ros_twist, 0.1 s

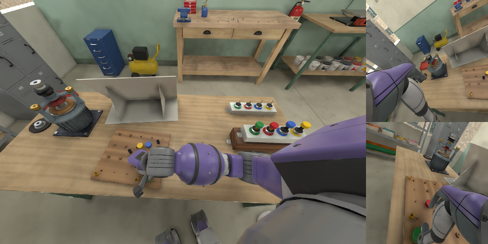R 338 68 58, -8 15 -99, 88 48 0, 25, tips 16 19 106, 16 74 107, 6 44 75, -10 40 66. L 339 383 429, 0 0 -100, -100 0 0, 96, tips 15 12 123, 21 -106 124, 4 -106 125, -12 -107 122. Base. Head -24 53. Camera 146 -30 567, 55 -25 -80, -41 -91 0

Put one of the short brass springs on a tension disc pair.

right_twist: {linear: {x: -0.016, y: 0.037, z: -0.055}, angular: {x: -0.03, y: 0.01, z: 0.02}}
right_gripper: {position: 0.025}
right_thumb: {thumb_x: 0.000, thumb_y: 0.000, thumb_z: 0.000}
right_index: {index_x: 0.000, index_y: 0.000, index_z: 0.000}
right_middle: {middle_x: 0.000, middle_y: 0.000, middle_z: 0.000}
right_ring: {ring_x: 0.000, ring_y: 0.000, ring_z: 0.000}
left_twist: {linear: {x: 0.000, y: 0.000, z: 0.000}, angular: {x: 0.00, y: 0.00, z: 0.00}}
left_gripper: {position: 0.096}
left_thumb: {thumb_x: 0.000, thumb_y: 0.000, thumb_z: 0.000}
left_index: {index_x: 0.000, index_y: 0.000, index_z: 0.000}
left_middle: {middle_x: 0.000, middle_y: 0.000, middle_z: 0.000}
left_ring: {ring_x: 0.000, ring_y: 0.000, ring_z: 0.000}
cmd_vel: {linear: {x: 0.000, y: 0.000}, angular: {z: 0.00}}
head: {pan: 0.00, tilt: 0.00}
